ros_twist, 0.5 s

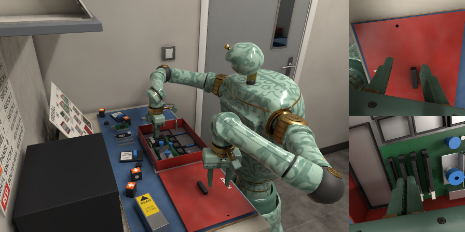R 491 -145 59, 1 0 -100, -1 100 0, 4. L 421 303 128, 0 0 -100, 94 -33 0, 44. Base. Camera 788 854 703, -32 -83 -46, -93 36 1

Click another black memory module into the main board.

right_twist: {linear: {x: 0.000, y: 0.000, z: 0.013}, angular: {x: 0.00, y: -0.01, z: 0.00}}
right_gripper: {position: 0.000}
left_twist: {linear: {x: 0.000, y: 0.000, z: 0.000}, angular: {x: 0.00, y: 0.00, z: 0.00}}
left_gripper: {position: 0.044}
cmd_vel: {linear: {x: 0.000, y: 0.000}, angular: {z: 0.000}}
